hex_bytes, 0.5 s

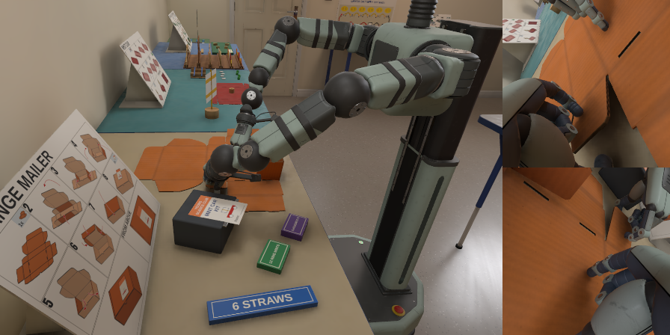R -7 507 925, 0 100 -2, -35 -2 -93, 60, tips 13 -12 102, 13 86 105, 5 37 62, -8 34 55. L -80 511 752, -16 98 11, 24 14 -96, 30, tips 13 -10 91, 13 -69 92, 6 -37 62, -9 -34 55. Base. Camera 1318, 2 50 87, 100 -4 0

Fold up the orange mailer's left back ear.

7FE7FC80080080080070D8008008008008008008008008008008008008415836BD800800800A00800800800800800800800800800800800800800800800
